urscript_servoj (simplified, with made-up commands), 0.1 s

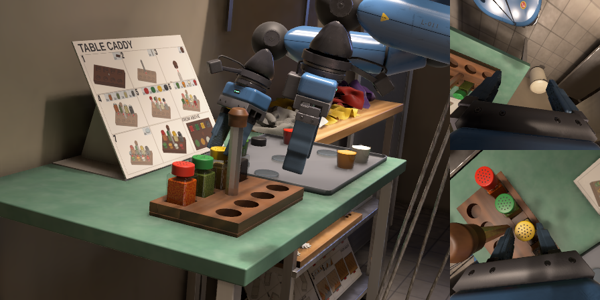R joints -16 0 92 14 -73 141, 473 -45 100, 25 32 -92, 80 -60 1, 47. L joints 6 -33 134 0 -91 0, 267 238 174, 17 2 -98, -12 99 0, 94. Torso joints 830. Base. Camera 46 1284 422, 30 -93 -23, -94 -32 8
right: servoj([-0.2838, -0.0084, 1.6111, 0.2521, -1.2709, 2.4622])
right: rq_move(128)
left: servoj([0.1129, -0.5844, 2.3441, -0.0055, -1.5855, 0.0087])
left: rq_move(0)
set_torso([0.830])
set_base([0.000, 0.000, 0.0000])

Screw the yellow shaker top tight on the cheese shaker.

right: servoj([-0.2544, 0.0198, 1.5820, 0.3060, -1.3190, 2.2845])
right: rq_move(109)
